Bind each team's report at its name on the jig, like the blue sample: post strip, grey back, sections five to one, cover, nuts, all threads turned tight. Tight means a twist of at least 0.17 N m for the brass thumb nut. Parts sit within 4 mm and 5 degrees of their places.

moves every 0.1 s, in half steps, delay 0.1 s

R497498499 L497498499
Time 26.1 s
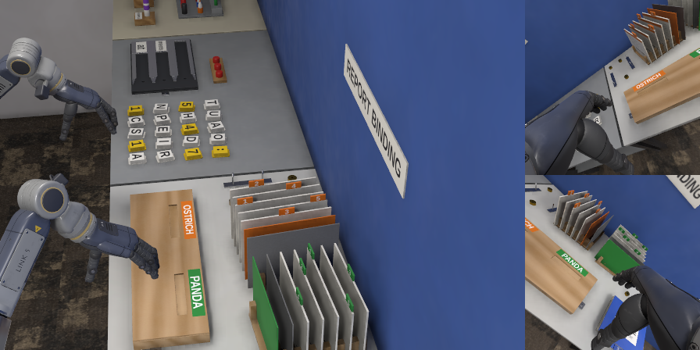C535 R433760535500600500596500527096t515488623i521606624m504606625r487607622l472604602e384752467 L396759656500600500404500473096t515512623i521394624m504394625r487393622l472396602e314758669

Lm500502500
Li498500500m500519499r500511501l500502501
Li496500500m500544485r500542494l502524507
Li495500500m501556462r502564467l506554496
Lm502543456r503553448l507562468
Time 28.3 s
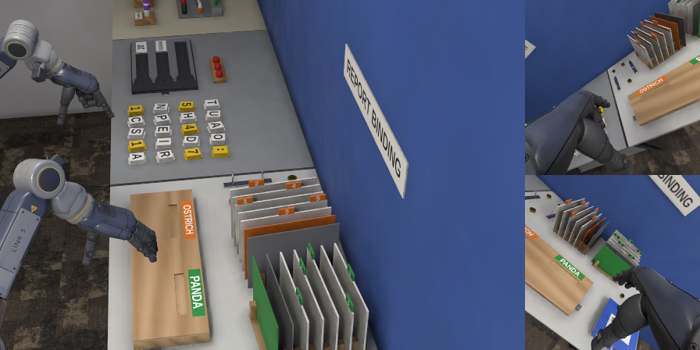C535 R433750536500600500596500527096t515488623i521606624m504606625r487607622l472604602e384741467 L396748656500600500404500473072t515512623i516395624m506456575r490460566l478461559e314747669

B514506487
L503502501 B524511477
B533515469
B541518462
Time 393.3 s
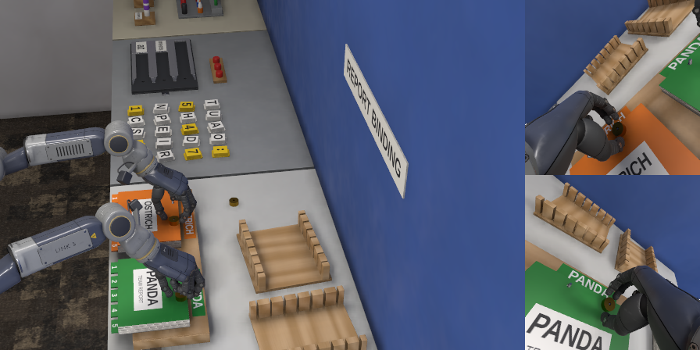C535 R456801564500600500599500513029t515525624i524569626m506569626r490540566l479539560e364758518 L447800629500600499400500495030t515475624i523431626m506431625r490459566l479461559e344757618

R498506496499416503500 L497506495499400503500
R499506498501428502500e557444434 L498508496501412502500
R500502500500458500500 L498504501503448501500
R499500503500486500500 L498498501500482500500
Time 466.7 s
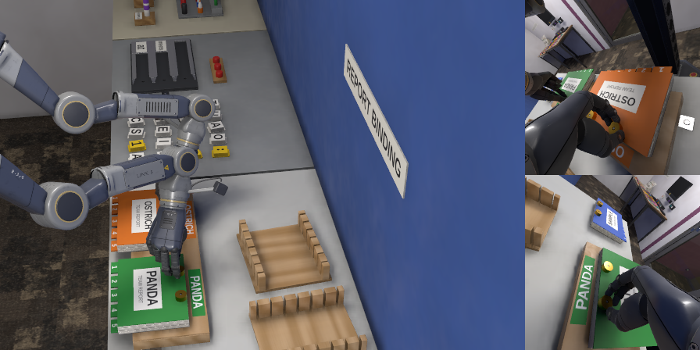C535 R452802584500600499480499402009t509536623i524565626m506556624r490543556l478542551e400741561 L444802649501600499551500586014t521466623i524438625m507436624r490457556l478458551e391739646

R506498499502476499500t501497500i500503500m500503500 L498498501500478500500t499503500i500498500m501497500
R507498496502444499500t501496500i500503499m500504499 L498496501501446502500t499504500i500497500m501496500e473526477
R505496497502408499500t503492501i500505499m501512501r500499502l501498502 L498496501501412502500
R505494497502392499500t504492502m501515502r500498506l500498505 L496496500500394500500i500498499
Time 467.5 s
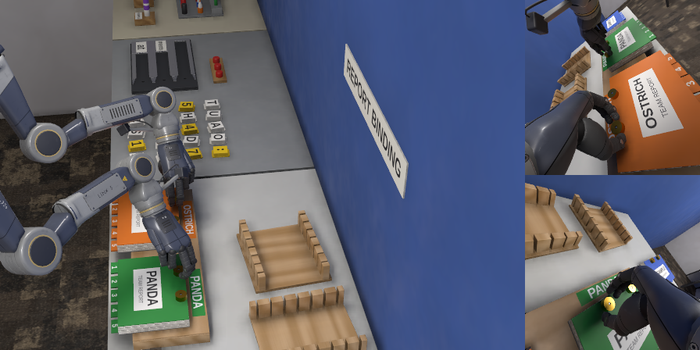C535 R453801584500600499574500433032t513526624i524572625m507573625r490541561l478540555e387754539 L444802649500600500453500588026t521472623i525432624m508431625r490457556l478458551e372752632

R497496499500392500500i500498500m499495500l501500502 L497496499498392501500t496502501r500501503l501502505
R496498497500398500500r500500502e449508445 L499498498498396501500t496502501i499499501m499499501r500501506l501501503
R499500498500402500500r500501501l500500502 L501498497500402500500r500500504l501502503e430510480
R501502497501404502500r500501501l500500502 L500500496500406500500r500500504l501502503
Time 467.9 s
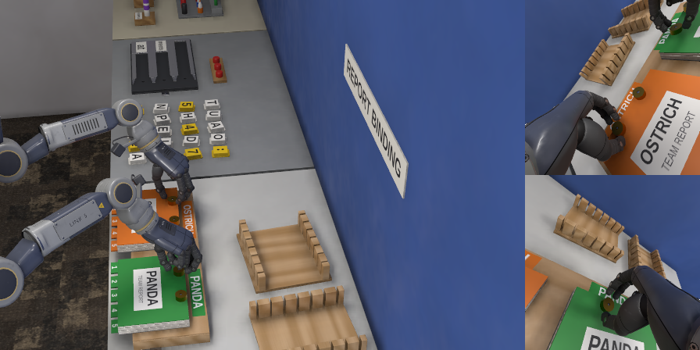C535 R453800584500600498600500506029t514525624i524569625m506570625r490539564l479539558e373757525 L444801649500600499404500527028t517475624i524432625m507432625r490459560l478460555e351759626

R499506498503406501500r500501501 L500506496500406500500t499500500r500500502e478484446
R497508499503420501500 L497508495500422500500r500500502l500500502
R499504498503458501500 L496506493500458500500
R499500498501488502500 Lr500500501l500499501
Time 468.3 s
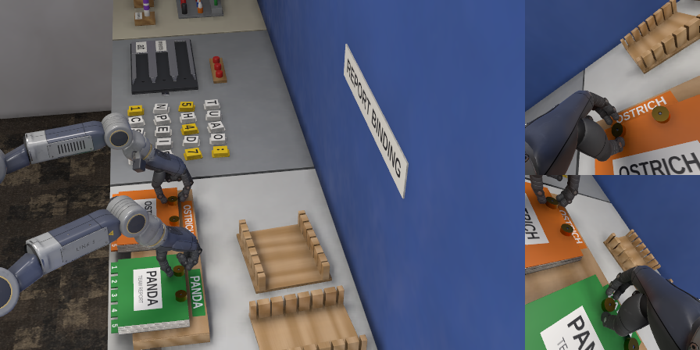C535 R453802584501600499574500568029t514525624i524569625m506569625r490540566l479539559e378751512 L444802649501600499408500462029t515475624i524431625m507431626r490459564l479462558e345756617

Lr500501501
R495498503500500500500
R496498502
hold
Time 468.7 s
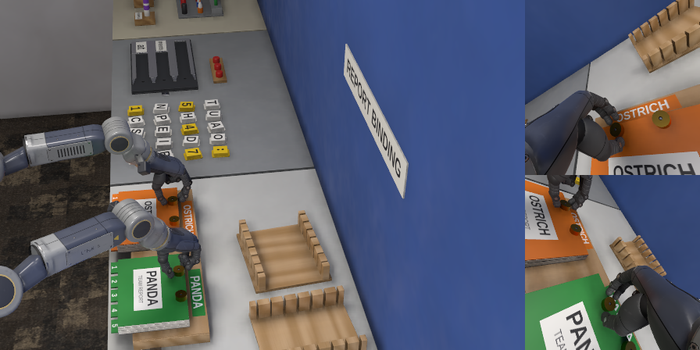C535 R453802584500600499570500572029t514525624i524569625m506569625r490540566l479539559e379750511 L444802648501600499410500457029t515475624i524432625m507431626r490460566l478461559e345756615

hold
hold
L496498500
L496498500
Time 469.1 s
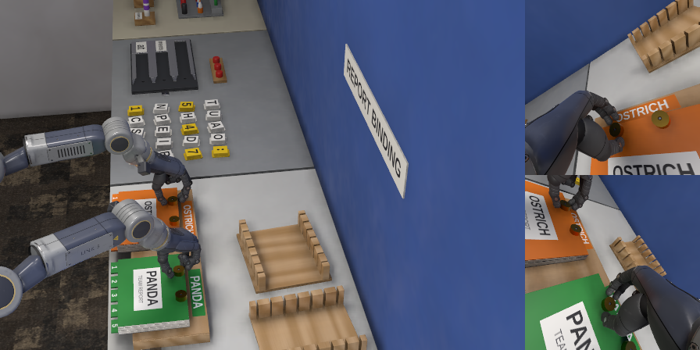C535 R453802584500600499570500571029t514525624i524569625m506569625r490540566l479539559e379750511 L444802648500600499410500457029t515475624i524432625m507431626r490460566l478461559e345756615

hold
hold
R498502501t501505500i500495500m500493500 L497500499t500494500i500505500m500506500
R498504501502502499500t501509500m500490500 L497502499501500502500t500490500
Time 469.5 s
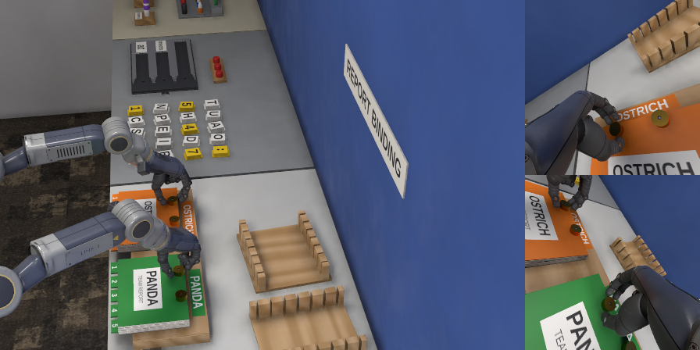C535 R453802584500600499570500571029t514525624i524569625m506569625r490540566l479539559e379750511 L444802648501600499410500457029t515475624i524432625m507431626r490460566l478461559e345756615

Ri500495500m500495500 L497500499501502502500m500506499
R497500499500504500500t500498500i500494500 Lt500501500i500505500m500501499
Rt500501500i500499500m500497499 L496500502500504500500i500503500
R498500501500508500500t502517495i498491497m500489496r500500499l500500499 L496500502500510500500t502484495i498508498m499511496r500500499
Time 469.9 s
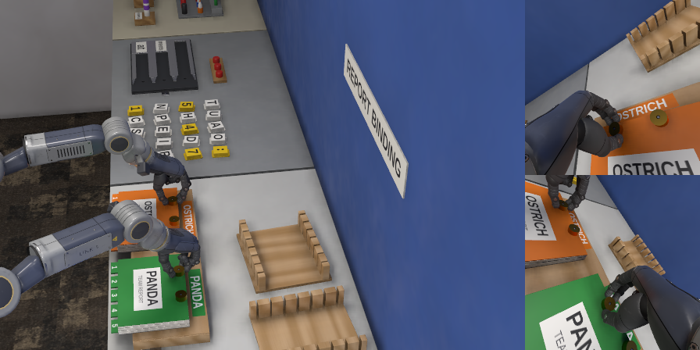C535 R453802584500600500572500570020t515529624i524564626m506564626r490540566l479539559e379750511 L444802648500600500409500458021t515470625i524436626m507433626r490460566l478461559e345756615

R497500499500536500500t504534486i497485494m499482492r500500497l501500497 L496500502500536500500t504466486i497515494m499519492r500500497l501500498
R496500500500566500500t506544477i496479491m499478489e462534545 L496500502500564500500t506456477i496521490m498524488
R496500502500578500500r500500497 L497498504499576498500t504458477i497521490m499521489r500500497l501499497
R498498501497580499500i496479491m501477488r500500497l501500498 L500498504499580498500t502460478r500500497e534504528
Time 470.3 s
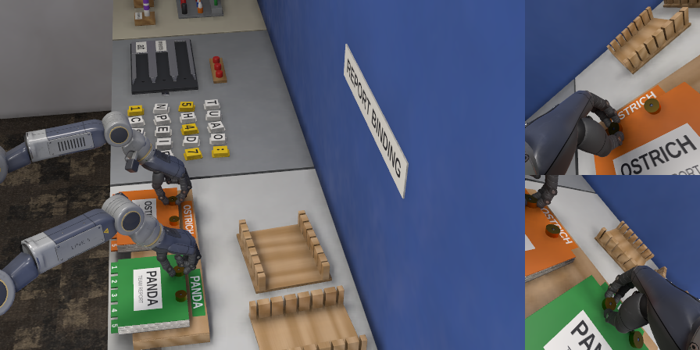C535 R453802584500600500590500543013t511533623i524562625m501560625r490540563l479539557e374755517 L443802647499600500400499490013t519466624i523438625m502438624r490460563l479461557e344759622

R500498500497582499500t512539479i497478491m505481490l500500498 L500498504499582498500t499461479i497522491m504518491l501500498
R502500499499576498500t514537481i497479491m505481490r500500497l500500498 L499498498499576498500r500500497l500500498
R498498501502548499500t514535483i497481493m503482491r500500497l500500498 L499498498499548498500t494462479i494519492l500500498
Rt514531486i495485494m498484492l500501498 Lt494464481i493516493m498518491r500499497l500500498
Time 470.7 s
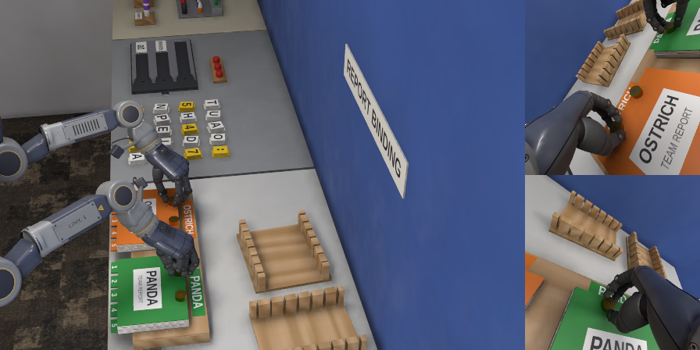C535 R454802583501600499599499488012t508533623i526560625m509560625r490540560l479539555e372758528 L444802648500600500410500544013t522467624i528440624m508437625r490460560l479460555e353759627

Rt514526490i496487495m496487494r500501497l500501498 Lt493467484i494514495m498516493r500499497l500499498
R496500506500500500500t514522492i496489496m497489495l500501498 L497498499500500500500t493468485m498515493l500499498
Rt515519494i496490496m500491496 Lt493469486i496514495r500499498
Rt515518494m500492496r499501499l500501499 Lt494470486m499515493l500499499
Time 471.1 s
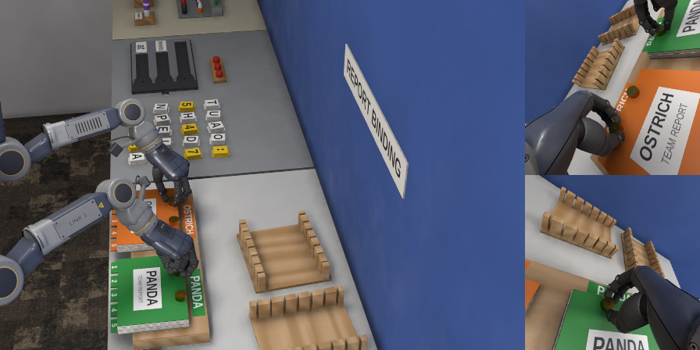C535 R453802583501600500599499484013t509533623i525562625m506560625r491541557l479540552e373758529 L443802648500600500412500547014t520467624i525439625m507437625r490459557l478459552e355758628

R496500506501498502500t511514496i497492497m500494497 Lt496478491i498511496m499511495
R496500506501496502500t503505499i500497499m500498499r500501500 L501500502500498500500t498492498i500504499m500504499
R496500506501494502500t499500500i501500500m499500500r501499501l500499501 L501500502500494500500t501501500i501499500m500499500r500501501l500501501
R496500506500486500500t499498500i501502500m500502500 L499500503500488500500t500501500i500497500m501497500
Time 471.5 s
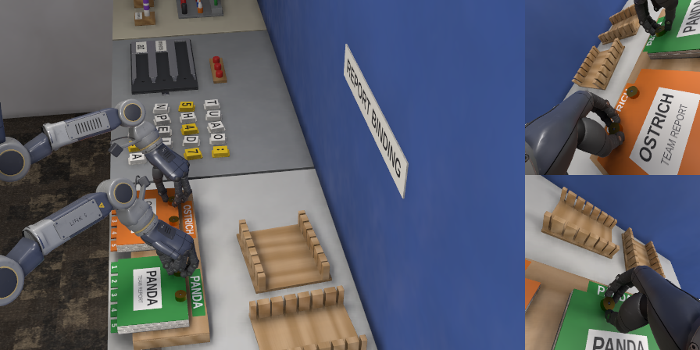C535 R453802583500600500599499486015t509532624i525563625m507561625r490542557l478541551e374758529 L443802648500600500411500546016t519468624i525438625m506437625r490458556l478458551e355758627

R497498504500476500500t500497500i500503500m500503500e495498485 L499500503500478500500t500502499i500496500m501496500
R497498504501452502500t501496500i500504500m500504500 L498498501500456500500t500503500i500496500m500496500e468504489
R498498501500430500500t504494500i499505500m500507500r500499502l501499503 L498498501500436500500t497506500i500494500m500495500r500500502l501500502
R497496499502420499500t505495501i499503500m500507500r499501505l501499504e502486450 L497496499502428499500t496506500i500496500m500498500r500499505
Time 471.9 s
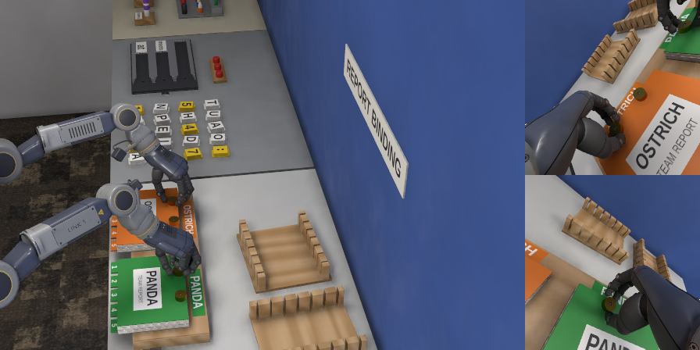C535 R453802584500600499599500513023t509528624i525566625m506565625r491540558l478540552e372758526 L444802648500600500403500523024t520472624i525434625m507432625r490460558l478460552e350759626

R497496499502418499500t505497501m500504500r499501505l500499503 L497496499502426499500t496503500i499498500r500500505l501501505
R497498499500418500500i499500500m500501500r499500504l500500502 L497498499500426500500m500501500e492484451
R498498501500424500500m500499500r500499503l500500502 L499498498500430500500r500500502l500500503
R500498500502452499500r500499503 L498500496500456500500r500500502l500500502
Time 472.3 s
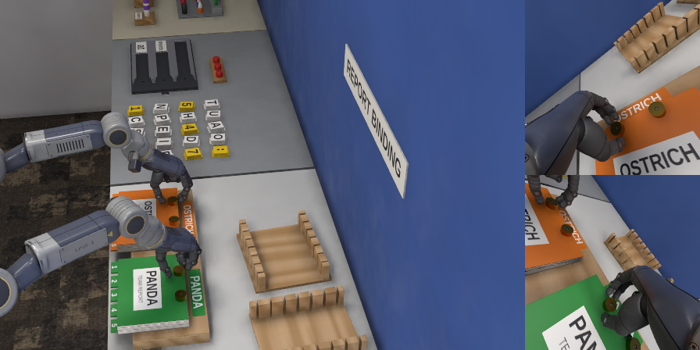C535 R453802584500600499574500568030t514524624i524569625m506570625r490540563l478539556e376753514 L443802648500600500405500468030t516476624i524431625m507431625r490460563l479461557e344758621

R498498501m500499500 Ll500500502
Rt501500500l500500502 Lr500500502
hold
R496498502
